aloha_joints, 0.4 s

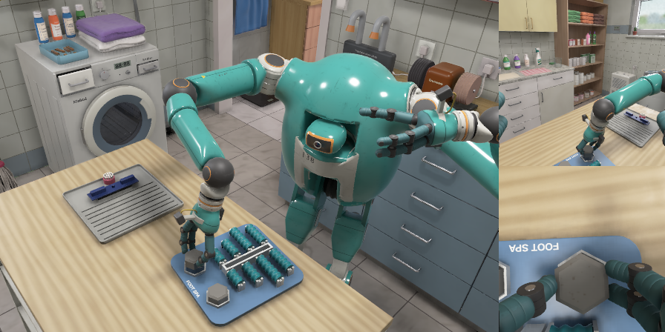R joints 97 49 -85 88 -105 77 -1, 585 -166 62, 27 -14 -95, -45 -89 0, 39, tips 0 -28 145, 12 28 146, -12 28 146. L joints 47 66 14 120 110 -54 79, 443 175 454, 46 -88 -7, -89 -46 -3, 126, tips 0 75 145, 12 -74 147, -12 -74 147. Torso joints 464. Base. Camera 1205 297 855, -73 -38 -56, -47 88 3
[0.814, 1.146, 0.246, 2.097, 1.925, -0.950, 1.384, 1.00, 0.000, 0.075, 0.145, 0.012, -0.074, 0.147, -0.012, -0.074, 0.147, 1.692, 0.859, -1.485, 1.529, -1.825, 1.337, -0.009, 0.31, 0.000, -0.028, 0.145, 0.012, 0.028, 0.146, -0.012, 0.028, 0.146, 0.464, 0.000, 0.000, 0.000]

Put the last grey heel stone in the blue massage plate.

[0.813, 1.145, 0.247, 2.097, 1.925, -0.950, 1.383, 1.00, 0.000, 0.075, 0.145, 0.012, -0.074, 0.147, -0.012, -0.074, 0.147, 1.675, 0.844, -1.495, 1.518, -1.840, 1.327, -0.003, 0.19, 0.000, -0.001, 0.134, 0.012, 0.007, 0.139, -0.012, 0.007, 0.140, 0.464, 0.000, 0.000, 0.000]
